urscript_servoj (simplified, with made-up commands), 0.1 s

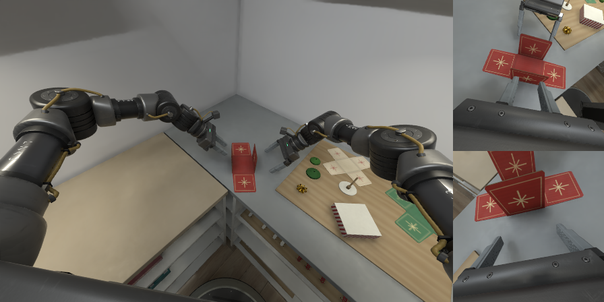R joints 82 14 -116 44 -39 50 -140, 655 -111 831, -11 66 -74, 99 16 -1, 110. L joints 88 31 -104 83 -36 18 -111, 623 93 909, 11 -66 -74, -99 -17 0, 41. Torso joints 724. Base. Camera 129 11 1420, 68 10 -73, 14 -99 0
right: servoj([1.4285, 0.2517, -2.0192, 0.7660, -0.6743, 0.8758, -2.4486])
right: rq_move(1)
left: servoj([1.5304, 0.5361, -1.8227, 1.4511, -0.6230, 0.3160, -1.9394])
left: rq_move(161)
set_torso([0.724])
set_base([0.000, 0.000, 0.0000])

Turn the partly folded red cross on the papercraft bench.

left: servoj([1.5312, 0.5390, -1.8215, 1.4591, -0.6236, 0.3117, -1.9363])
set_base([0.000, 0.000, -0.0004])
